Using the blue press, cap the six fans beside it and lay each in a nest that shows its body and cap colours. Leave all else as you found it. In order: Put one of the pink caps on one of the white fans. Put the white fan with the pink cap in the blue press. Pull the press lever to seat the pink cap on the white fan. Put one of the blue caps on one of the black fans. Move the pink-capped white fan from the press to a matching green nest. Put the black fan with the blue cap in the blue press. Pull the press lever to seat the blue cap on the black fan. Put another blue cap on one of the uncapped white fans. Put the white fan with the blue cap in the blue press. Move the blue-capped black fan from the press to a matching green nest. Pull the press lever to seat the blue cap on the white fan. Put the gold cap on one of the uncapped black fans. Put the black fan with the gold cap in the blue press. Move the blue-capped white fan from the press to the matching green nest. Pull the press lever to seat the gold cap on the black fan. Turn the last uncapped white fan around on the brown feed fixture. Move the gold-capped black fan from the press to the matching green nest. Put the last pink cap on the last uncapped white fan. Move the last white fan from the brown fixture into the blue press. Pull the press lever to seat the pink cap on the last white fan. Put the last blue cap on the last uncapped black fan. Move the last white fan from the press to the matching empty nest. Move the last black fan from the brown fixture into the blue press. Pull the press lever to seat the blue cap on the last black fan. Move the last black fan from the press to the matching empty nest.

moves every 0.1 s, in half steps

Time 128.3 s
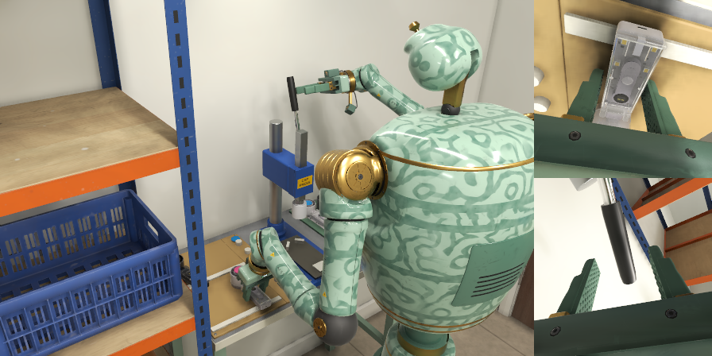C528 R524611600407508464532472410055e634640591 L492734517485597521419500442034e538686445

hold
hold
L501496498
L501482498500500500494
L501464498
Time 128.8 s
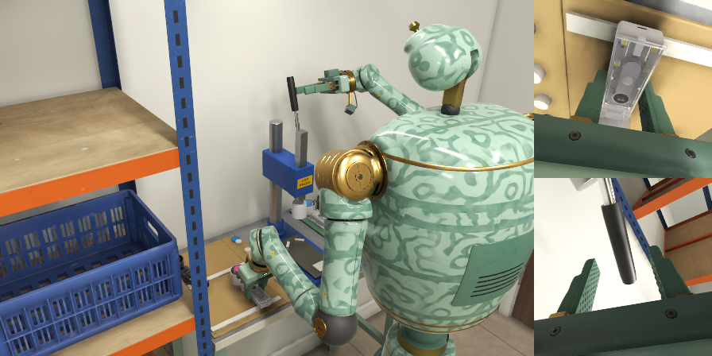C528 R524611600407508464532472410055e633640591 L492732517485597521419500441034e538686445

L503438500
L509420504
L538442526
L569478545
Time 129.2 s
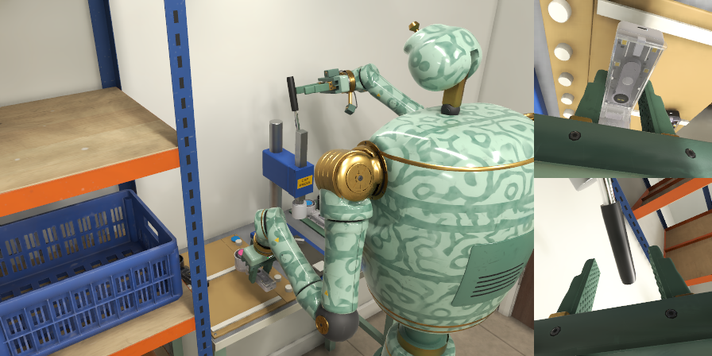C528 R524611600407508464532472410055e633640591 L497720521485597521419500441034e539688449

L586498558
L588504559
L586506558501502498500
L581506552
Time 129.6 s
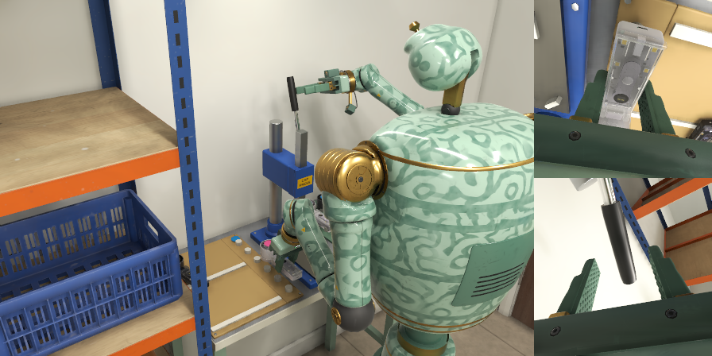C528 R524611600407508464532472410055e633640591 L516721533485597521419500442034e549689458

L562504540e517502520
L541504525e502502511
L519502511
hold
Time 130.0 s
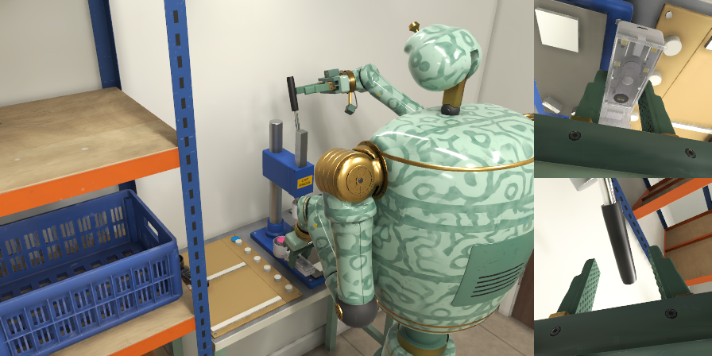C528 R524611600407508464532472410055e633640591 L523722538485597521418500442034e552690461

hold
hold
L511498508e493500502
L524498518e493502510
L545498533500498500500e497504525
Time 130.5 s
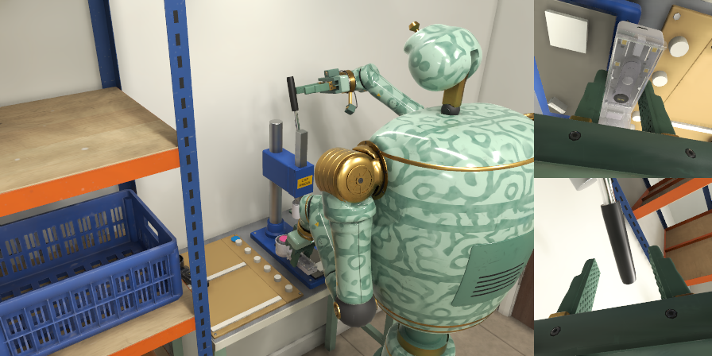C528 R524611600407508464532472410055e633640591 L525722540485597521418500442034e551690462

L559500545e492504534
L557504547e491502536
L544512537e487502528
L522522524e479504515
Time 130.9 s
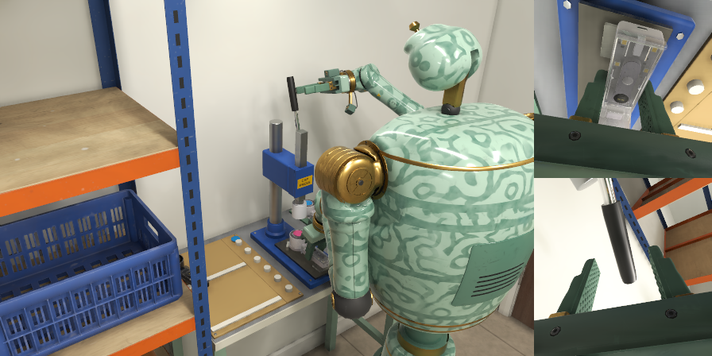C528 R524611600407508464532472410055e633640591 L536723549484597521419499441034e549691469

L503528512501500498500
L497522508
L498512503
L499504502
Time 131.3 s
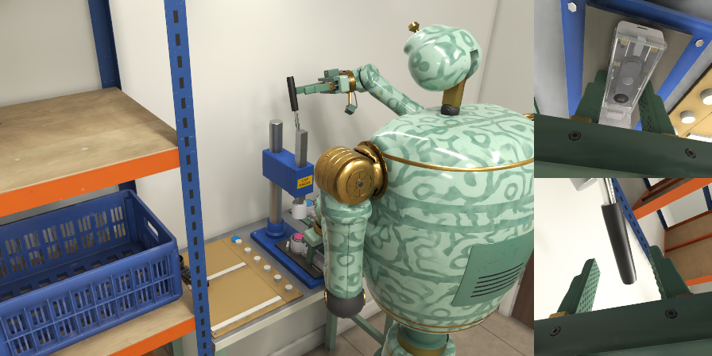C528 R524611600407508464532472410055e633640591 L537728551485597521419500441034e546691470

L500502500500500500517
hold
hold
hold
L501496498
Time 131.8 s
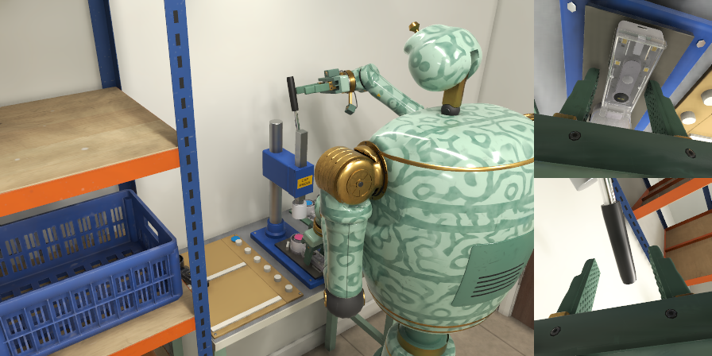C528 R524611600407508464532472410055e633640591 L537728551485597521419500441051e546691470

L501484496
L499466494500500500491
L488444486e511498505
L469432478e502498507
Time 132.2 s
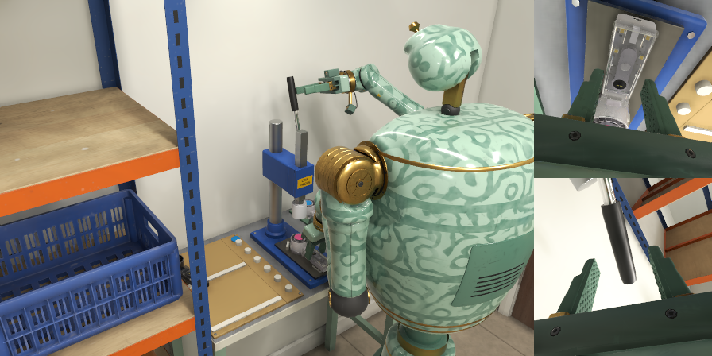C528 R525611600407508464532472410055e633640591 L536721550485597521419500441042e548691470

L438452470498500499500e497500500
L413482463e484502491
L398498463496500499500e465502490
L395502475
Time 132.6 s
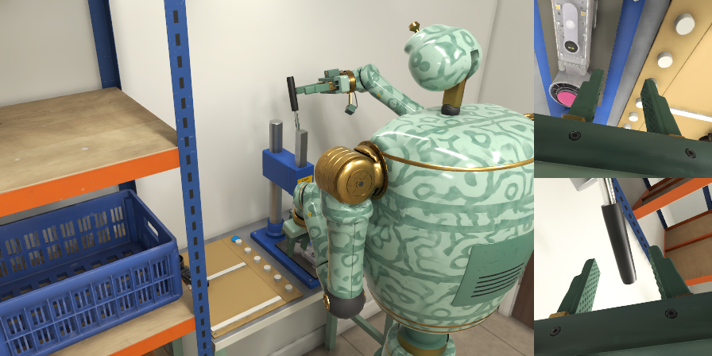C528 R524612600407508464532472410055e634640591 L519716543487597519419501441042e545691469

L401502507496500499500
L410506538
L422506567497500498500
L431506581
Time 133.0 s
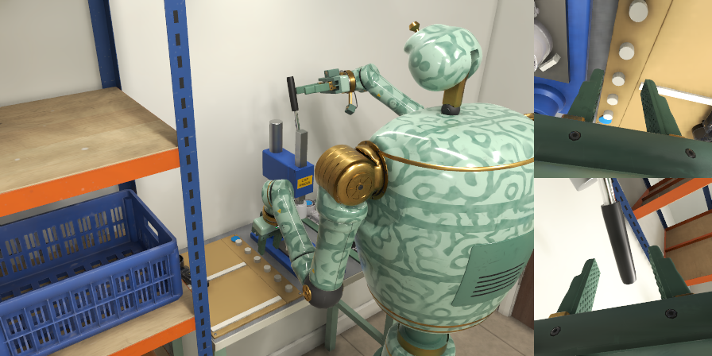C528 R524611600407508464532472410055e634640591 L500717549488598517419501442042e533690479

L438506588498500499500
L439508590497500500500e432468576
L439508590497502500500
L439506590498500499500
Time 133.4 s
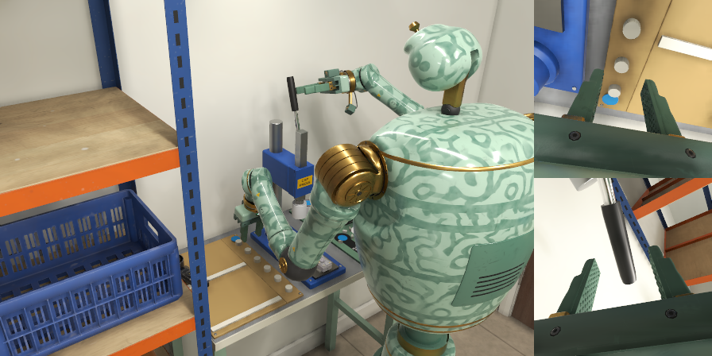C528 R524612600407508464532472410055e634640591 L487719568490598514418500442042e519683496

L441506588498500499500
L444506583
L456504564500500500500
L470502540
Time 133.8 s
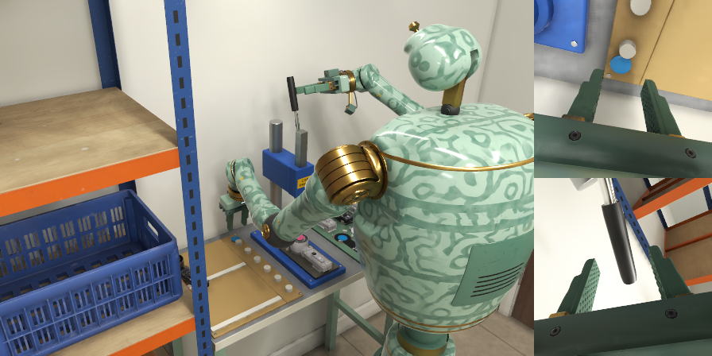C528 R524612600407508464532472410055e634640591 L475721585492599512418500442042e509671512

L486500519
hold
hold
hold
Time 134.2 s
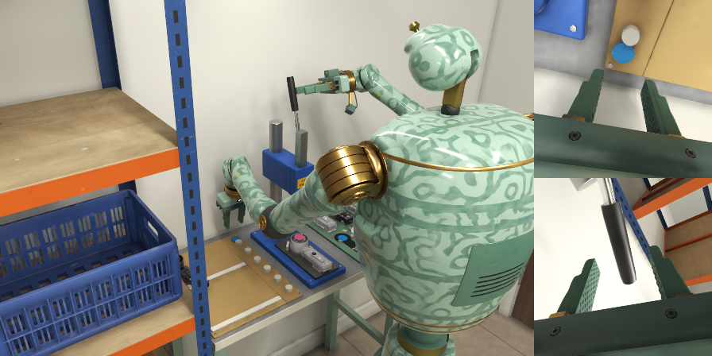C528 R524611600407508464532472410055e633640591 L473721587491599513418500442042e508669515

hold
hold
R488500493 L506500499
R472502487
R453502480 L506500499
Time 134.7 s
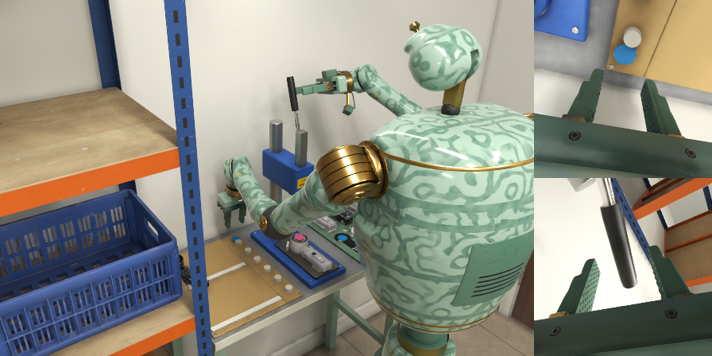C528 R522612599407508464532472410055e631640591 L474721587491599513418500442042e508669515

R442502475
R448502479
R465502484
R483500493 L500498500
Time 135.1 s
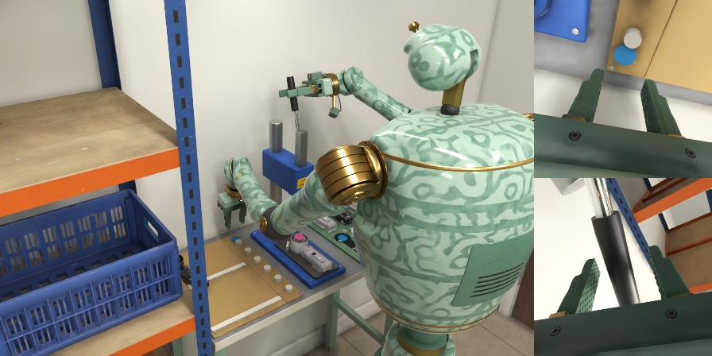C528 R511612595407508464533472410055e623638588 L474721587491599513418500442042e508669514

hold
hold
R501500498500500500465
hold
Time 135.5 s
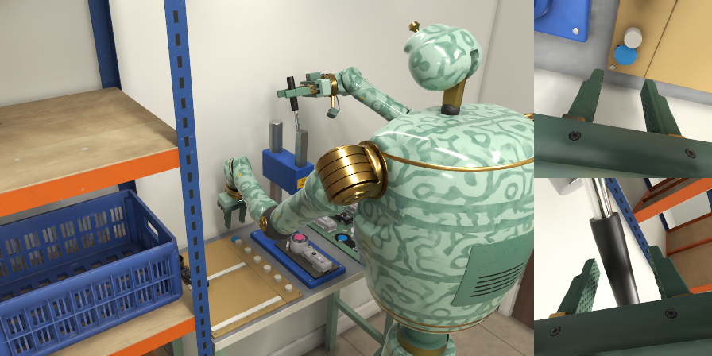C528 R510613595407508464532472410046e622638588 L474721587491599513418500442042e508669515

hold
R501498498
R502498497502500501497
hold
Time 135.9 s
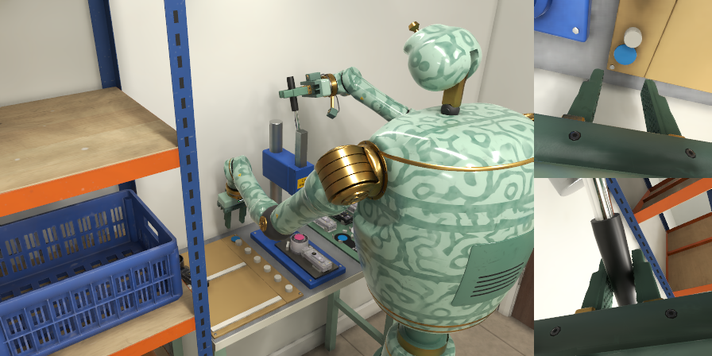C528 R510613595407508464532472410021e622638588 L474721587491599513418500442042e508669515

R502498497502500501508
R507496490505500504500
R515492479510500507500
R528488461519500514500
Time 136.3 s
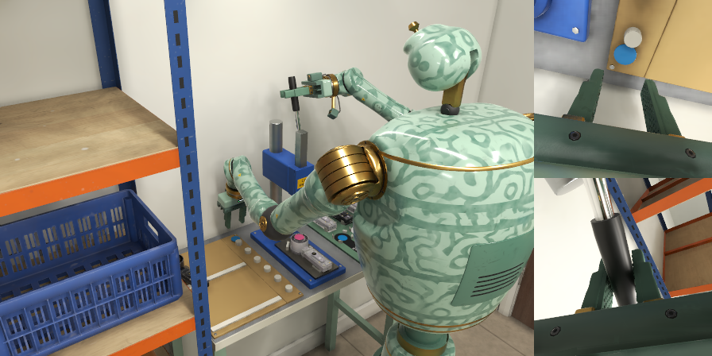C528 R512612593407506465533475409021e624640588 L474721587491599513418500442042e508669515

R539486447526500519500
R543490437530500520500
R546494434532500521500e542538496
R547500433532498521500e541540491
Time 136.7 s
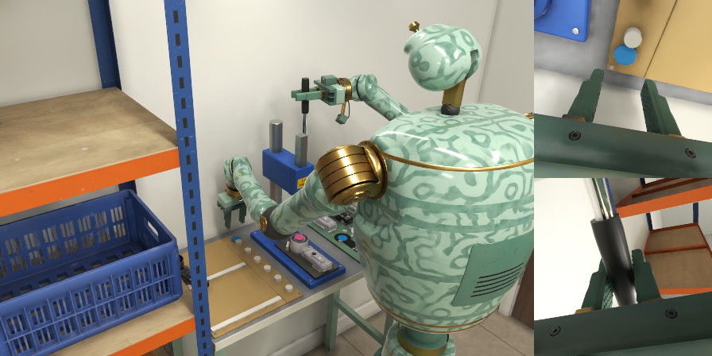C528 R520609581406500466534499406021e632648587 L474721587491599513418500442042e508669515

R546506434532498521500e538544486
R546512437531498522500
R546516437531498522500
R545522439532500521500
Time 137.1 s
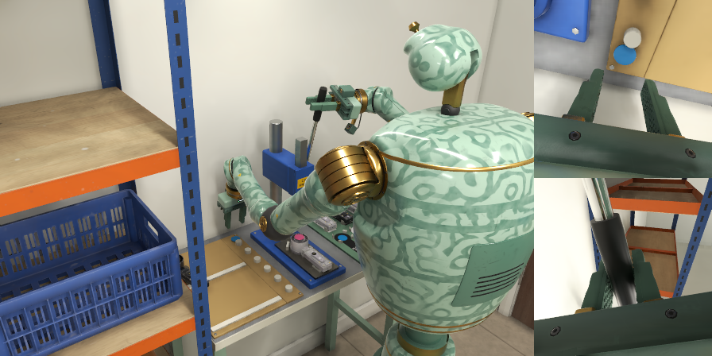C528 R528610569406493465533523408021e639657583 L474721587491599513418500442042e508669515

R544528440530500520500
R543534442530498520500
R541538444529498521500
R539542447529500521500
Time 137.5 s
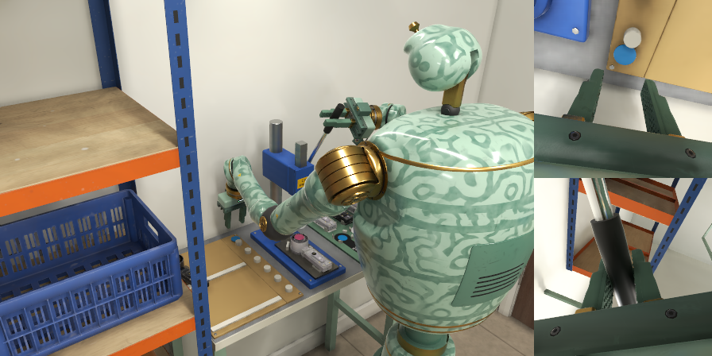C528 R538617555408486463526551418021e647668576 L474721587491599513418500442042e508669515

R538546448529500521500
R535550452530500520500
R534554453530498520500
R532558456530498520500
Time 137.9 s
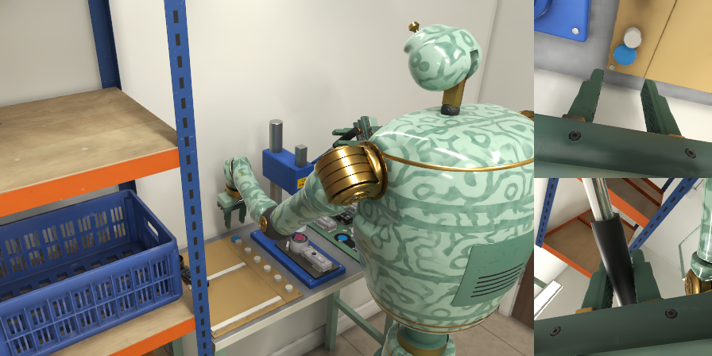C528 R546626545411481459516571432021e655677565 L474721587491599513418500442042e508669515

R530562460529500521500
R526566464529500521500
R524568468530500520500
R520570473530500520500
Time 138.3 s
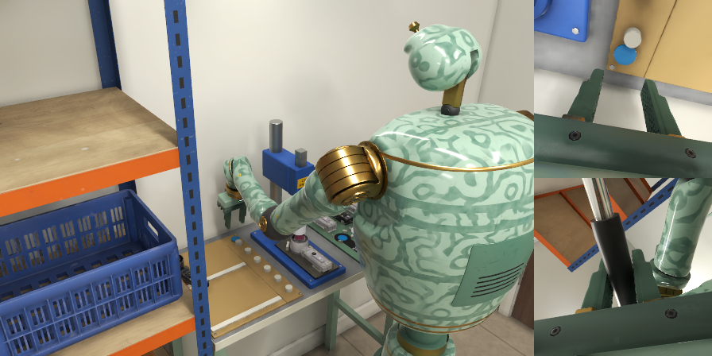C528 R551639537414476454503586450021e663684551 L474721587491599513418500442042e508669515

R518572476530500520500
R514574481530500520500
R512574484529500518500
R507566490525500516500
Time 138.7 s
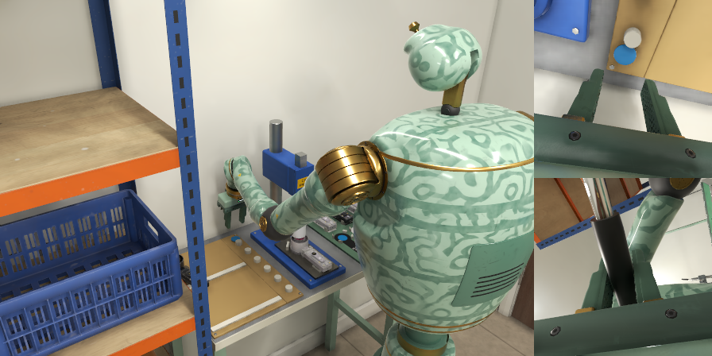C528 R555654532418474448489595470021e666688538 L474721587491599513418500442042e508669515

R505554494519500514500
R502540497513500509500
R501528498509500504500
R500516500
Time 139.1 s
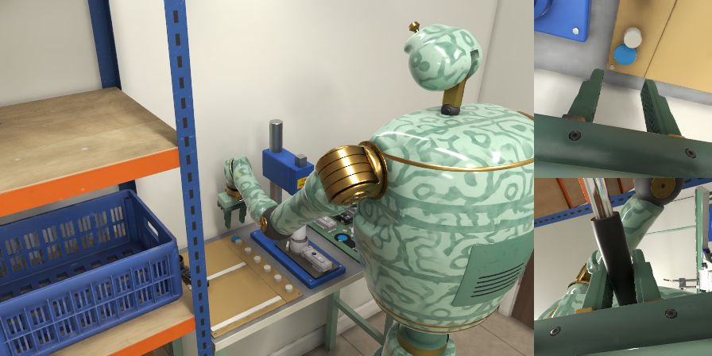C528 R556662531421473445481596481021e665689534 L474721587491599513418500442042e508669515

R500510500503500500500
hold
hold
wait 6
R499490502494500495500 L498512499
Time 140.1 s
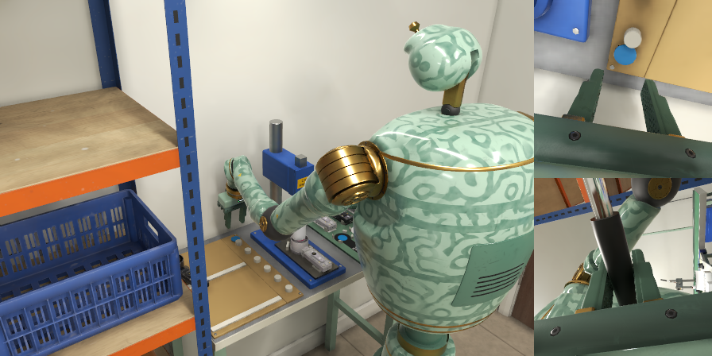C528 R556663531421474445481596482021e665689534 L474721587491599513418500442042e508669515

R498474503489500492500 L498526499
R494452508479500485500 L500542500
R492434511473500480500 L499550502
R488426516467500478500 L499544502
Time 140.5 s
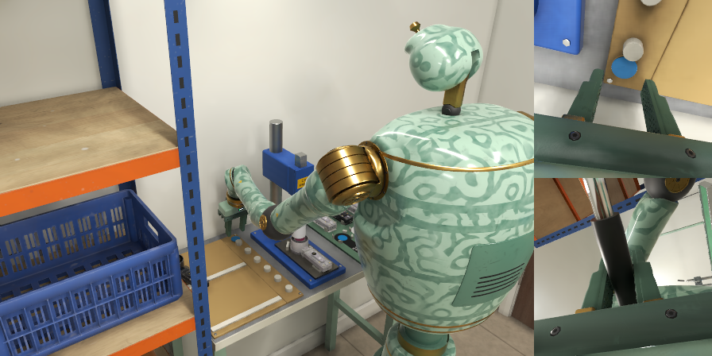C528 R554652533417475449492594467021e666688538 L474731587491599513418500442042e508669515

R485424521465498477500 L497532500
R481426526467498478500 L500524500
R479428529467500478500 L499520502
R475430534465500477500 L499512502
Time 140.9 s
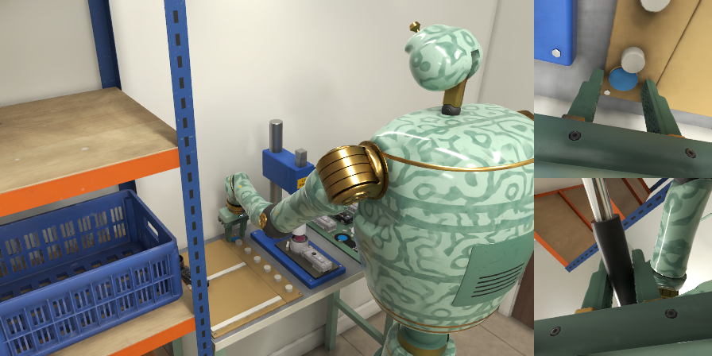C528 R550637538414478455506584446021e662683553 L474736587491599513418500442042e508668516

R474432538465500477500 L498504499500500500484
R472436542465500477500e464460570
R470440545465500477500e461458560
R465444548467500478500e459456556 L500500500
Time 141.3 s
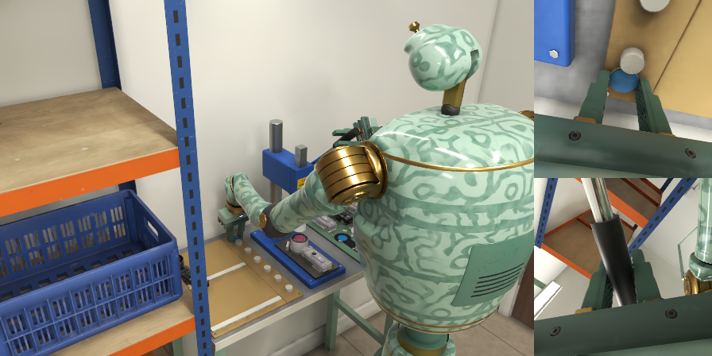C528 R544624547410482460519566428021e655675568 L474736587491599513418500442030e508668516

R462448552467500478500e458452554
R461454553465500477500e461452550 L500500500500502500495
R460458558465500477500e461450546 L500496500
R458464561465500477500e463448540 L501484498
